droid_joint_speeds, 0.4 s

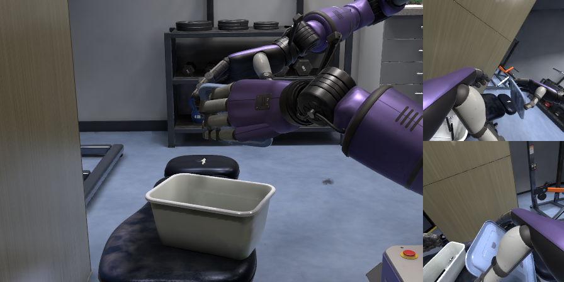R joints 50 67 -63 120 20 -29 114, 773 -279 698, 26 75 -61, 95 -30 4, 168, tips 26 -28 210, 37 196 212, 7 194 214, -21 194 208, -49 181 180. L joints 27 23 -26 111 65 -51 39, 704 2 727, -17 -88 -44, -98 22 -5, 168, tips 26 43 201, 37 -207 201, 7 -207 202, -22 -207 196, -50 -204 162. Torso joints 267. Camera 806 1302 1031, 2 -96 -28, -100 -2 -2

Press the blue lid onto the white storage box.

[-0.59, -0.03, 0.52, 0.14, -0.62, 0.26, 0.70, 0.00, 0.000, -0.003, -0.002, 0.000, 0.000, 0.000, 0.000, 0.000, 0.000, 0.000, 0.000, 0.000, 0.000, 0.000, 0.000, 0.06, -0.22, -0.04, -0.43, 0.63, 0.13, -0.44, 0.00, 0.000, 0.000, 0.000, 0.000, 0.000, 0.000, 0.000, 0.000, 0.000, 0.000, 0.000, 0.000, 0.000, 0.000, 0.000, -0.002]
